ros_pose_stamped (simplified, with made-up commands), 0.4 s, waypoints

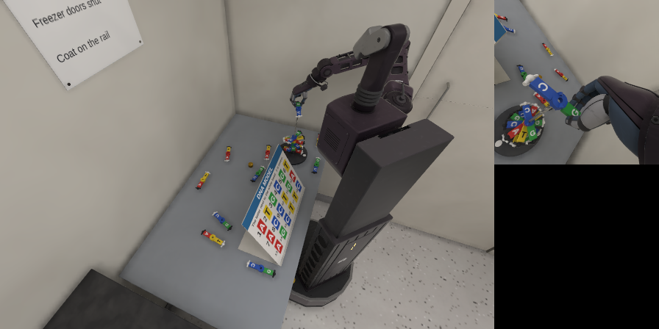R 450 -55 1082, 0 0 -100, 45 89 0, 14, tips 11 24 105, 20 51 105, 5 51 105, -8 36 47, -18 35 43. Base. Camera -351 510 1752, 62 -22 -76, -38 -92 -5
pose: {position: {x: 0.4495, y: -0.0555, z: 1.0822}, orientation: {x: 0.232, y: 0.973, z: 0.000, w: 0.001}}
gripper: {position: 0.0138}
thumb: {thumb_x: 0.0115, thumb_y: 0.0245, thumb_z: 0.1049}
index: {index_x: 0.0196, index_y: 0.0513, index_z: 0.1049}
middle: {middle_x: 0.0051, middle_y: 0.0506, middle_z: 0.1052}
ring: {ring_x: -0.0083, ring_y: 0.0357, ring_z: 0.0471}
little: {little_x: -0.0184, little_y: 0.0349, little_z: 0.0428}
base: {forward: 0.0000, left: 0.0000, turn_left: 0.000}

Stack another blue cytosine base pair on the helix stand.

pose: {position: {x: 0.4498, y: -0.0547, z: 1.0528}, orientation: {x: 0.229, y: 0.973, z: 0.000, w: 0.001}}
gripper: {position: 0.0000}
thumb: {thumb_x: 0.0131, thumb_y: 0.0445, thumb_z: 0.0986}
index: {index_x: 0.0185, index_y: 0.0437, index_z: 0.1023}
middle: {middle_x: 0.0045, middle_y: 0.0387, middle_z: 0.0993}
ring: {ring_x: -0.0084, ring_y: 0.0349, ring_z: 0.0476}
little: {little_x: -0.0181, little_y: 0.0349, little_z: 0.0428}
